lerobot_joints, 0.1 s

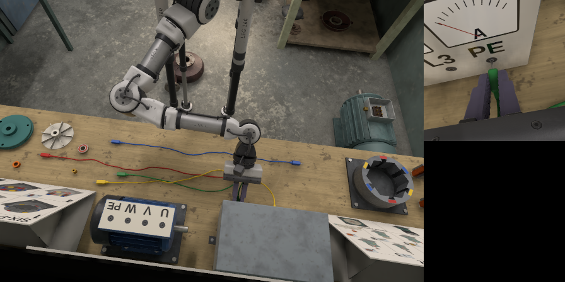R joints 35 69 -103 120 19 -87 -91, 744 196 52, 73 1 -69, 0 -100 -1, 12. Torso joints 675. Camera 966 106 854, -46 -2 -89, -12 99 4
{"j1.pos": 35.1, "j2.pos": 69.4, "j3.pos": -102.8, "j4.pos": 120.1, "j5.pos": 19.2, "j6.pos": -87.5, "j7.pos": -91.3, "grip.pos": 11, "t1.pos": 675.0}

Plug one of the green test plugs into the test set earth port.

{"j1.pos": 34.9, "j2.pos": 69.6, "j3.pos": -102.6, "j4.pos": 118.7, "j5.pos": 19.4, "j6.pos": -86.2, "j7.pos": -92.0, "grip.pos": 6, "t1.pos": 675.0}
